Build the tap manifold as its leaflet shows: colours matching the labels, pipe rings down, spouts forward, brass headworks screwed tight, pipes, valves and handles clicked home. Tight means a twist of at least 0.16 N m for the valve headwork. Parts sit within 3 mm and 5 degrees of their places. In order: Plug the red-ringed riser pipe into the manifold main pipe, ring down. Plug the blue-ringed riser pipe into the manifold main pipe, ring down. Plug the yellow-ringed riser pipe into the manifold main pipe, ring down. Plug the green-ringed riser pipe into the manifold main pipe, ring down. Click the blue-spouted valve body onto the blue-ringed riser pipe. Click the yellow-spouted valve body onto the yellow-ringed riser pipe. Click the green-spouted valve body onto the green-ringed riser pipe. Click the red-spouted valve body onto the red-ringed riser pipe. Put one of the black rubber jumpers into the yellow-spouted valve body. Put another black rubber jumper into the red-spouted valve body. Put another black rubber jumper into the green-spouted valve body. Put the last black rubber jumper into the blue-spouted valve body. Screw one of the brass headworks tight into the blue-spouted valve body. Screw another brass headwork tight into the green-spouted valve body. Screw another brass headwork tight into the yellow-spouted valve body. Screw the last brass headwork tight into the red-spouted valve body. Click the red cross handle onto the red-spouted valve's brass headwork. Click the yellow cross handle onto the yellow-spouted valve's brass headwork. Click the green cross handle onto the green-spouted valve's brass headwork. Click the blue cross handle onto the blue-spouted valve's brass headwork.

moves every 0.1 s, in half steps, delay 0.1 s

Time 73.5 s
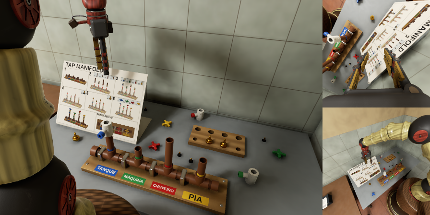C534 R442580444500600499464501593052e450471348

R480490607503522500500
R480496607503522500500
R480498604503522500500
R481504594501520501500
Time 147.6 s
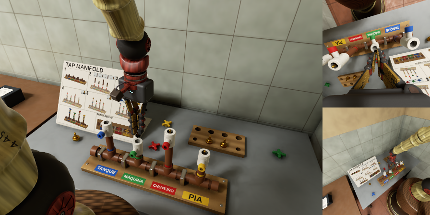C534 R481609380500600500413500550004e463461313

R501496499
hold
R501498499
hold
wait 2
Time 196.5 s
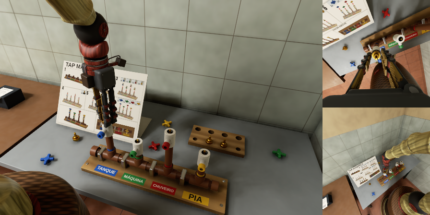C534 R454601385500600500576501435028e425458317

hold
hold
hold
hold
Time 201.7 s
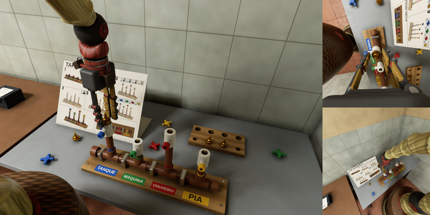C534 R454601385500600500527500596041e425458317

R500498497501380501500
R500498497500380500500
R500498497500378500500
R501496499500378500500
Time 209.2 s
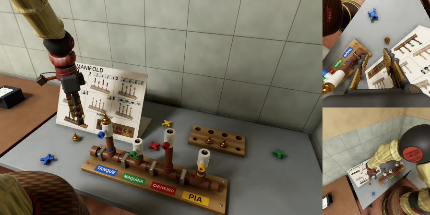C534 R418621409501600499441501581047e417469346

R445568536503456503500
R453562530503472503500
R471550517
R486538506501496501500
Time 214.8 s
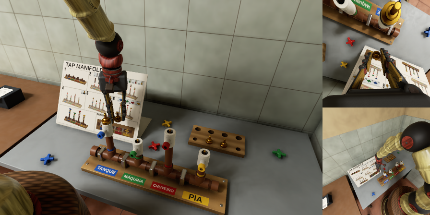C534 R462616407499600501402499480027e436468341

R559452418499452499500
R546456412500456497500
R540460412499462499500
R532470421499474499500
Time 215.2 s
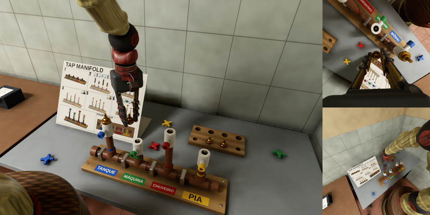C534 R474607390500600501414500450027e435462327

R527480435499486499500
R515500460
R506514481
R503518494
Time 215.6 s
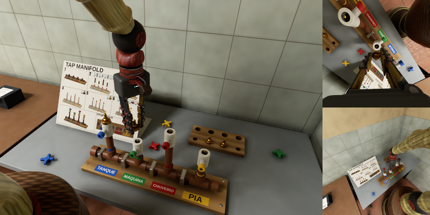C534 R479605379500600501419500442027e435461322

R501510499
hold
hold
hold
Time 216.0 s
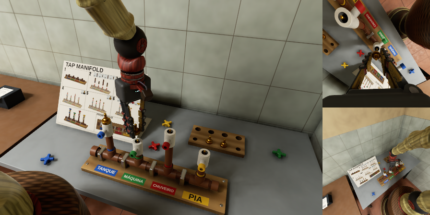C534 R479607379500600500419500442027e436461323

R497496497
Re499508501
hold
hold
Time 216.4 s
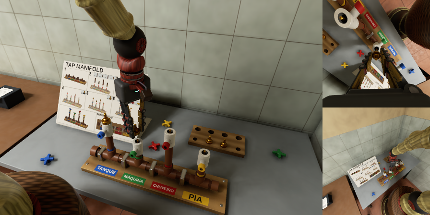C534 R479607379500600500419500442027e435462323

hold
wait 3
R500498497
R501500493
R504502490
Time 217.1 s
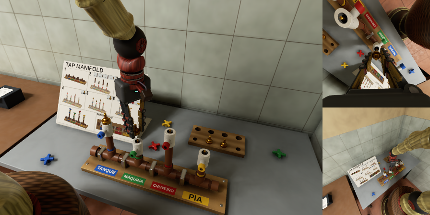C534 R479608379500600500419500442027e436462323

R504502487
R504502487
R504502490
R502504491
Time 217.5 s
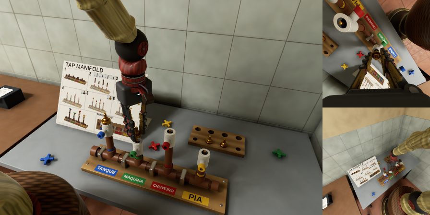C534 R481609377500600500418500442027e436462322

R501506493
R498508496
R499508499
R499508499
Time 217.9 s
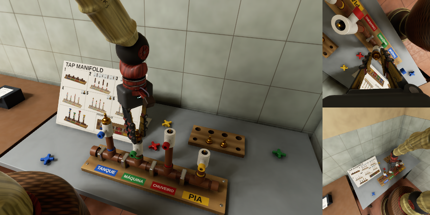C534 R481611376500600500419500442027e437463323

R500508497
R498508496
hold
hold
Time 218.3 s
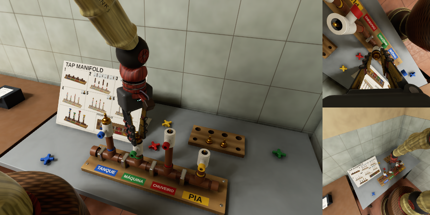C534 R481613376500600500419500442027e438463324

R500500500500526500500
R499502499500554500500
R499502499500582500500
R499502499500602500500
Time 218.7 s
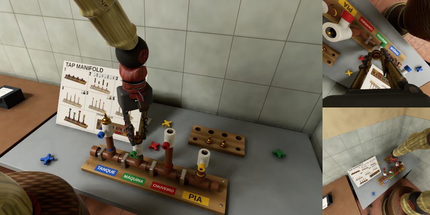C534 R481613376500600500404500472027e438463324

R500502500500614500500
R500502500500618500500
R500502500500618500500
R500502500500616500500
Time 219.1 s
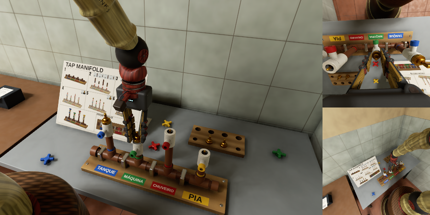C534 R480613376500600500414500551027e438463325

R500502500500616500500
R500502500500618500500
R501502499501618499500
R503502500500616497500
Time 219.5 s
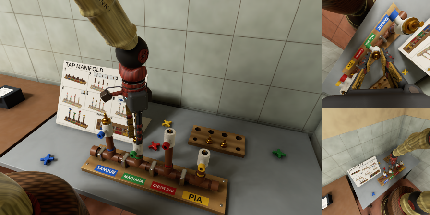C534 R480613376500600500479500598027e438463325

R503502500499616499500
R503502500500616500500
R503500500501618499500
R503500500500618500500
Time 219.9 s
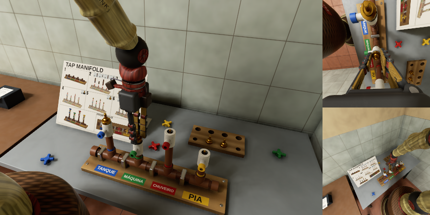C534 R480613376500600500557500582027e438463325

R504500498500616500500
R503498497500616500500
R503498497499616499500
R503498497499614499500
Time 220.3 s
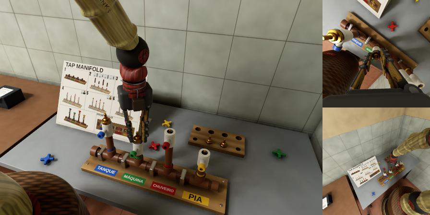C534 R480613377500600500599500514027e439463325

R503498497499596499500
R503498497500574500513
R501496496500542500500
hold
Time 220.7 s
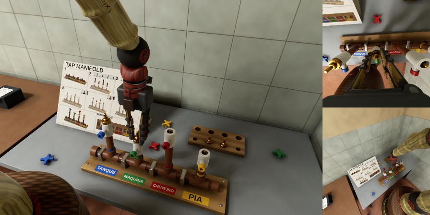C534 R481613376499600500592501461027e439463325

hold
R498498496499496499500
R497498497500474500500
R496498499500446500500
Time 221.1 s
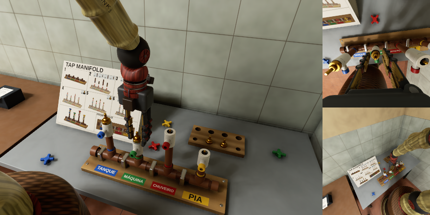C534 R481613376500600500594500467040e439463325

R499496499501414499500
R499496499501392499500
R497496497501382501500
R497498497500378500500
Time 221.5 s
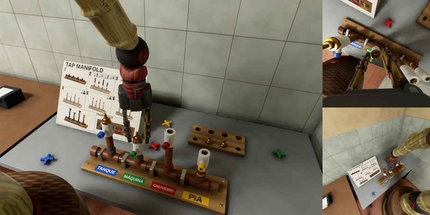C534 R481613376500600500593500536040e438463325

R500498497500378500500
R500496497500378500500
R499496499501380501500
R497496497500378500500
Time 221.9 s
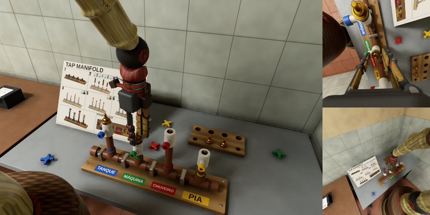C534 R481613376500600500532500595040e438463325

R497498497500378500500
R499498499500378500500
R499498499500380500500
R500496497500380500500
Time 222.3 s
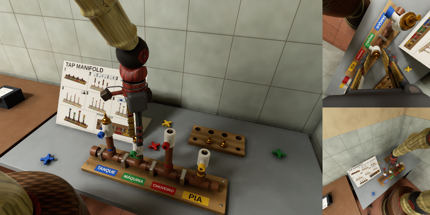C534 R481613376500600500448500586040e438463325

R500496497500378500500
R499496499501378501500
R497498497501378501500
R497498497500378500500
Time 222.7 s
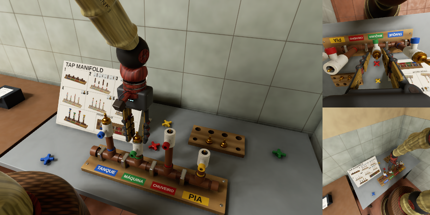C534 R481613376500600500401500516040e439463325

R499498499500378500500
R499496499500380500500
R500496497500380500500
R498496496501378499500
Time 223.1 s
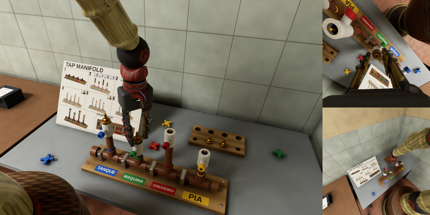C534 R481613376500600500424500435040e439463325

R497496497501378501500
R497498497501378501500
R499498499500378500500
R499498499500382500500
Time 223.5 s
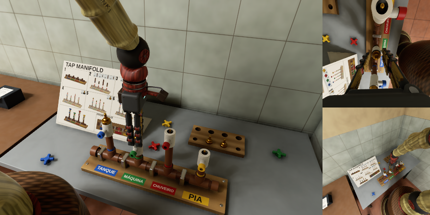C534 R481613376500600500502500400040e439463325

R499496499500402500500
R499496499501426501460
R499496499503458500500
R499496499501484499500
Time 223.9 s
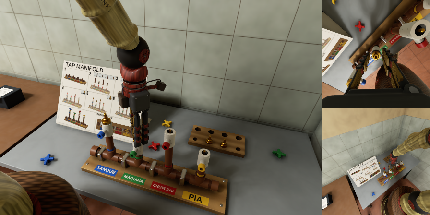C534 R481613376500600500554500416040e439463325

hold
R497498497500500500500
hold
hold
